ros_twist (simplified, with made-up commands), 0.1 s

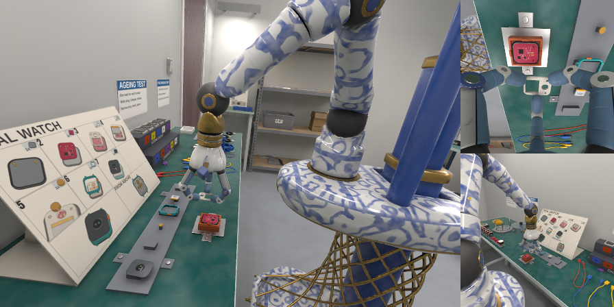R 421 221 868, 2 -2 -100, 93 -37 2, 34, tips 0 -25 132, 22 12 132, -22 12 133. Camera 298 702 1170, 14 -93 -33, -98 -18 9

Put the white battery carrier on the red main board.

twist: {linear: {x: -0.054, y: 0.079, z: -0.026}, angular: {x: 0.03, y: 0.00, z: 0.06}}
gripper: {position: 0.018}
thumb: {thumb_x: 0.000, thumb_y: 0.000, thumb_z: 0.000}
index: {index_x: 0.000, index_y: 0.000, index_z: 0.000}
middle: {middle_x: 0.000, middle_y: 0.000, middle_z: 0.000}
